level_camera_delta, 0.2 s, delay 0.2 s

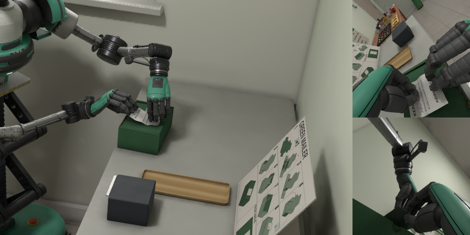R -47 867 1750, 94 24 -22, 23 -97 -7, 1, tips 15 38 124, 21 53 125, 4 54 124, -12 52 121, -28 52 109. L 19 884 1731, 8 100 -1, 2 1 100, 0, tips 14 -44 123, 22 -50 125, 4 -49 124, -13 -51 122, -28 -53 109. Base. Camera 975, 5 45 89, 99 -11 0

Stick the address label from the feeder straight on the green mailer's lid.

R500499501500500500519t500490500i500508501m500508501r500510501l500512500 L500507502501500500500t505472486i498516492m500507497r500500499l500500500 B500500500
